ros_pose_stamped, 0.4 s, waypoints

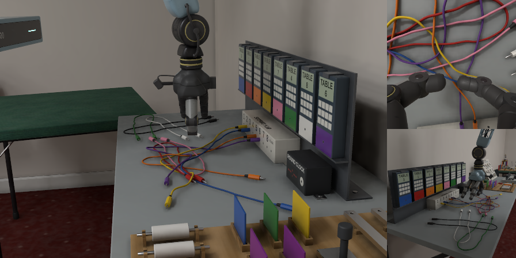R 646 20 67, 0 4 -100, -1 100 4, 16, tips 0 -20 158, 30 125 157, 0 19 160, -30 125 156. Base. Camera 705 -1193 411, -5 96 -27, 100 4 -3
pose: {position: {x: 0.6463, y: 0.0195, z: 0.0668}, orientation: {x: 0.003, y: -1.000, z: -0.020, w: 0.000}}
gripper: {position: 0.0157}
thumb: {thumb_x: 0.0000, thumb_y: -0.0205, thumb_z: 0.1577}
index: {index_x: 0.0303, index_y: 0.1245, index_z: 0.1566}
middle: {middle_x: 0.0000, middle_y: 0.0186, middle_z: 0.1601}
ring: {ring_x: -0.0303, ring_y: 0.1251, ring_z: 0.1564}
base: {forward: 0.0000, left: 0.0000, turn_left: 0.000}

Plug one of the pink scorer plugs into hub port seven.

pose: {position: {x: 0.6414, y: 0.0353, z: 0.0549}, orientation: {x: -0.322, y: -0.947, z: -0.023, w: -0.007}}
gripper: {position: 0.0156}
thumb: {thumb_x: 0.0000, thumb_y: -0.0201, thumb_z: 0.1575}
index: {index_x: 0.0303, index_y: 0.1242, index_z: 0.1574}
middle: {middle_x: 0.0000, middle_y: 0.0187, middle_z: 0.1596}
ring: {ring_x: -0.0303, ring_y: 0.1246, ring_z: 0.1567}
base: {forward: 0.0001, left: 0.0000, turn_left: 0.000}
